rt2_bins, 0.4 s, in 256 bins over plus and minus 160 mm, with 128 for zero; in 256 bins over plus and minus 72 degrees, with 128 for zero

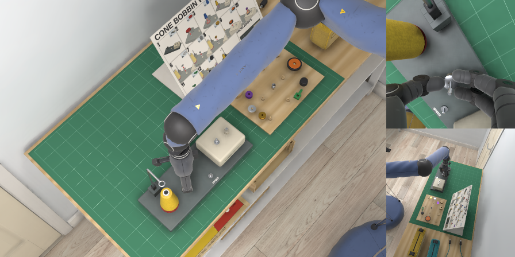R 867 26 889, -2 4 -100, 45 -89 -5, 13, tips 0 -21 159, 15 11 160, -15 17 160. Base. Camera 603 506 2366, 18 -39 -90, -95 -30 -6

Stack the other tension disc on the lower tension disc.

0 128 128 128 128 128 128 211 128 126 128 128 137 128 128 132 128 128 128 128
